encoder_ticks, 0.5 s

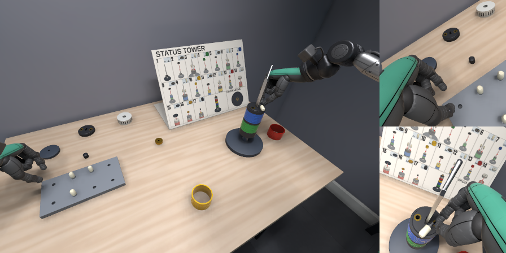R joints 66 81 -50 92 100 -58 4, 552 -400 945, -3 29 -96, 99 12 1, 0, tips 14 42 123, 17 52 125, 6 44 68, -10 41 59, -22 41 53. L joints 72 77 -77 112 62 -41 52, 530 265 826, 1 -29 -96, -100 -2 0, 13, tips 15 -27 125, 15 -66 126, 6 -44 74, -10 -40 66, -21 -39 60. Torso joints 201. Base. Head -16 32. Camera 162 -24 1255, 71 -24 -67, -28 -96 5
2804,2966,1474,3090,3182,1388,2095,0,14,42,123,17,52,125,6,44,68,-10,41,59,-22,41,53,2865,2920,1174,3327,2754,1578,2637,13,15,-27,125,15,-66,126,6,-44,74,-10,-40,66,-21,-39,60,201,0,0,2048,1862,2414

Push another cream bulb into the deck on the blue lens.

2811,2961,1478,3088,3178,1373,2099,12,15,27,125,15,65,125,6,44,74,-10,40,66,-21,40,58,2865,2920,1175,3328,2755,1578,2637,13,15,-27,125,15,-66,126,6,-44,75,-10,-40,67,-21,-38,60,201,0,0,2048,1862,2415
